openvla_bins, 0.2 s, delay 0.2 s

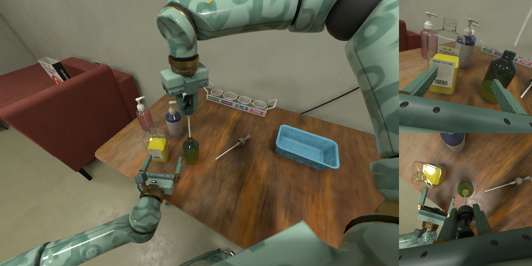R -35 -72 437, 0 67 74, 88 -36 32, 29. L -129 99 540, 9 -64 76, 100 8 -5, 104. Base. Head -20 48. Camera 555, 0 -67 -74

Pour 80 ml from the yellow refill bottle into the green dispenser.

128 128 128 128 128 128 56 118 128 127 128 128 128 242 128 128 128 128 128
